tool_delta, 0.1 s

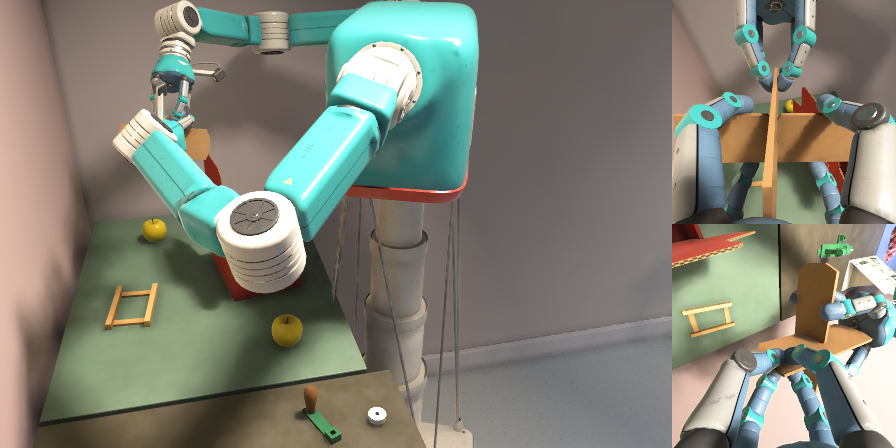R -317 340 1083, -1 74 -68, -58 -56 -60, 1, tips 0 -7 122, 7 0 122, 0 8 123, -7 0 123. L -305 363 1024, -12 35 93, 74 -59 32, 78, tips 0 46 123, 44 0 123, 0 -45 123, -45 0 123. Base. Camera 733, 0 46 89, 100 0 0

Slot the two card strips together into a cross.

R500500500500500500499t500519487i470499473m499469472r529499478 L504504499500500501485t500497500i496504500m499504500r506504500 B500500500
